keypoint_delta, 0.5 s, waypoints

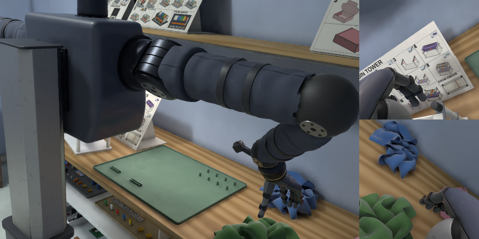R 303 501 806, 0 100 0, 78 0 62, 96, tips 15 -12 123, 21 106 124, 4 106 125, -13 107 122, -28 104 102. L -307 349 1432, 2 100 1, -63 2 -78, 30, tips 15 -24 124, 23 -69 125, 6 -69 125, -10 -40 66, -22 -40 59. Base. Camera 653, 2 31 95, 100 -8 0

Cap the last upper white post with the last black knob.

R500500500 L471457470500500501495502494t500500500i501501499m500499500r500500499l500501501 B501500500
